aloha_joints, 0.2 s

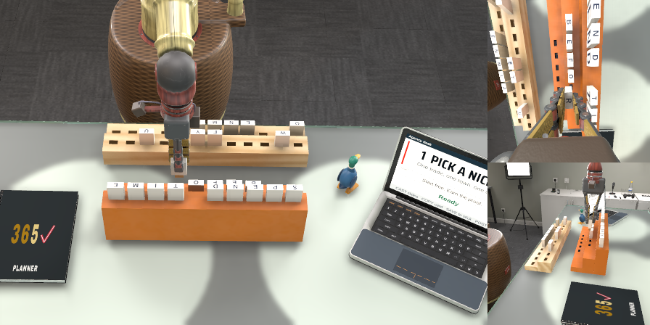R joints -1 16 21 77 0 66 -86, 656 10 190, -1 0 -100, 100 -6 -1, 15. Torso joints 319. Camera 1821 -1 1590, -63 9 -77, 8 100 4
[-0.012, 0.271, 0.367, 1.349, 0.004, 1.157, -1.497, 0.11, 0.319]

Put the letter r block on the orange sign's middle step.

[-0.004, 0.295, 0.392, 1.356, 0.000, 1.095, -1.504, 0.06, 0.319]
